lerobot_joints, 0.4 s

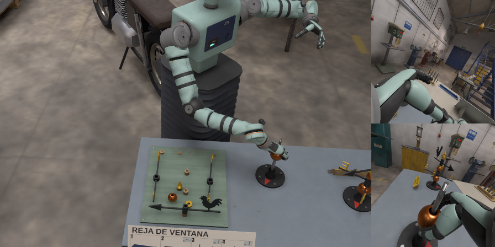R joints 37 17 -13 68 69 -72 23, 576 -113 907, -14 43 -89, 96 30 -1, 48, tips 13 10 105, 20 70 105, 5 71 105. L joints 50 72 -21 128 82 -49 119, 452 119 1322, 13 -94 -31, -99 -13 -3, 81, tips 13 10 103, 18 -89 104, 3 -89 105. Torso joints 345. Base. Camera 1112 -1195 2124, -52 51 -68, 67 74 4
{"right_j1.pos": 37.4, "right_j2.pos": 16.6, "right_j3.pos": -12.7, "right_j4.pos": 68.1, "right_j5.pos": 68.9, "right_j6.pos": -72.3, "right_j7.pos": 23.4, "right_grip.pos": 60, "right_thumb_x.pos": 12.8, "right_thumb_y.pos": 9.6, "right_thumb_z.pos": 104.5, "right_index_x.pos": 20.1, "right_index_y.pos": 70.1, "right_index_z.pos": 105.4, "right_middle_x.pos": 5.3, "right_middle_y.pos": 71.0, "right_middle_z.pos": 105.3, "left_j1.pos": 49.6, "left_j2.pos": 72.0, "left_j3.pos": -20.6, "left_j4.pos": 128.1, "left_j5.pos": 81.7, "left_j6.pos": -49.1, "left_j7.pos": 119.1, "left_grip.pos": 100, "left_thumb_x.pos": 12.7, "left_thumb_y.pos": 10.3, "left_thumb_z.pos": 103.3, "left_index_x.pos": 17.8, "left_index_y.pos": -89.0, "left_index_z.pos": 104.3, "left_middle_x.pos": 3.4, "left_middle_y.pos": -89.5, "left_middle_z.pos": 105.3, "t1.pos": 344.7, "forward.pos": 0.0, "left.pos": 0.0, "turn_left.pos": 0.0}

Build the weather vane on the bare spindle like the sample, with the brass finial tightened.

{"right_j1.pos": 37.2, "right_j2.pos": 13.9, "right_j3.pos": -12.8, "right_j4.pos": 56.9, "right_j5.pos": 68.0, "right_j6.pos": -62.5, "right_j7.pos": 11.4, "right_grip.pos": 42, "right_thumb_x.pos": 14.0, "right_thumb_y.pos": 28.2, "right_thumb_z.pos": 101.8, "right_index_x.pos": 19.1, "right_index_y.pos": 60.4, "right_index_z.pos": 104.7, "right_middle_x.pos": 5.3, "right_middle_y.pos": 60.3, "right_middle_z.pos": 103.3, "left_j1.pos": 49.6, "left_j2.pos": 72.0, "left_j3.pos": -20.6, "left_j4.pos": 128.1, "left_j5.pos": 81.7, "left_j6.pos": -49.1, "left_j7.pos": 119.1, "left_grip.pos": 100, "left_thumb_x.pos": 12.7, "left_thumb_y.pos": 10.2, "left_thumb_z.pos": 103.3, "left_index_x.pos": 17.8, "left_index_y.pos": -89.0, "left_index_z.pos": 104.3, "left_middle_x.pos": 3.4, "left_middle_y.pos": -89.4, "left_middle_z.pos": 105.3, "t1.pos": 344.7, "forward.pos": 0.1, "left.pos": 0.0, "turn_left.pos": 0.0}
